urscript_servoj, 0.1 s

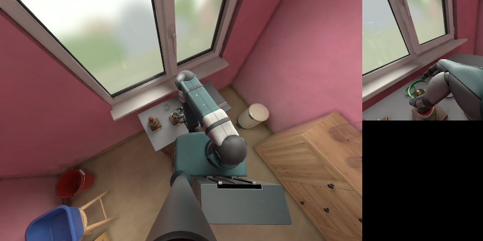R joints -27 86 125 -94 69, 406 215 144, 31 78 -55, 93 -37 0, 37, tips 15 10 124, 15 81 126, 6 44 71. Torso joints 818. Camera -5 174 1023, 36 0 -93, 1 -100 0
servoj([-0.4649, 1.4933, 2.1769, -1.6489, 1.1978])
rq_move(157)
set_thumb([0.015, 0.010, 0.124])
set_index([0.015, 0.081, 0.126])
set_middle([0.006, 0.044, 0.071])
set_torso([0.818])

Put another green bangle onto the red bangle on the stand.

servoj([-0.4761, 1.5272, 2.1418, -1.6467, 1.1944])
rq_move(164)
set_thumb([0.015, 0.012, 0.124])
set_index([0.015, 0.079, 0.125])
